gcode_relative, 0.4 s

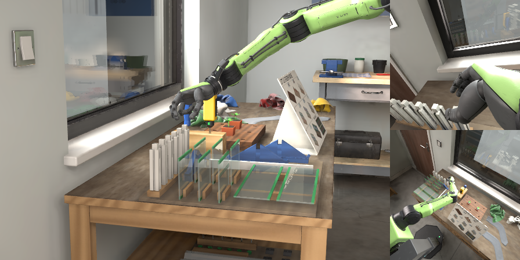R 412 -715 177, 72 17 -67, 24 -97 1, 33, tips 15 23 124, 24 71 125, 6 71 125, -10 40 66. Base. Camera 1819 107 451, -86 -48 -19, -49 87 0

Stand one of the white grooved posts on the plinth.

G91 G1 X-0.1 Y-0.3 Z-40.0 A0.0 B0.0 C0.0 S33.5
